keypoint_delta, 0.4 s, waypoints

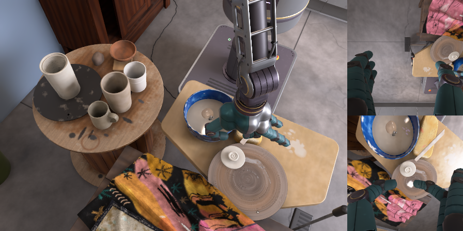R 221 920 431, 3 100 3, 100 -3 3, 49, tips 0 -40 210, 37 157 213, 0 37 212, -37 164 207. L 614 721 102, 0 100 0, -88 0 47, 202, tips 0 120 232, 37 -117 234, 0 -117 234, -37 -117 234. Camera 1640, 1 87 49, 100 -1 0

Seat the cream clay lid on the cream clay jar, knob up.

R520594493497500495506499495t500500500i500504497m500500500r500500500 L500500500500500500500501500t500500500
